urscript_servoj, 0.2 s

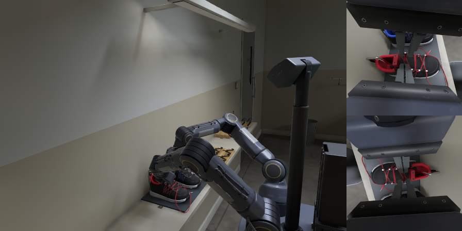R joints 4 51 61 84 -72 78 -26, 542 -4 155, 34 5 -94, 94 0 34, 12. L joints 8 35 22 93 14 36 -103, 553 34 128, 25 -67 -69, -94 0 -35, 2. Torso joints 470. Base. Camera -27 975 719, 47 -85 -23, -88 -48 -4
servoj([0.0730, 0.8859, 1.0609, 1.4595, -1.2497, 1.3695, -0.4500]) # right
rq_move(228) # right
servoj([0.1440, 0.6077, 0.3861, 1.6185, 0.2473, 0.6346, -1.7962]) # left
rq_move(250) # left
set_torso([0.470])
set_base([0.000, 0.000, 0.0000])

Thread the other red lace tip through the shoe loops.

servoj([0.0729, 0.9030, 1.0456, 1.4564, -1.2624, 1.3523, -0.4499]) # right
rq_move(255) # left
set_base([0.000, 0.000, -0.0001])
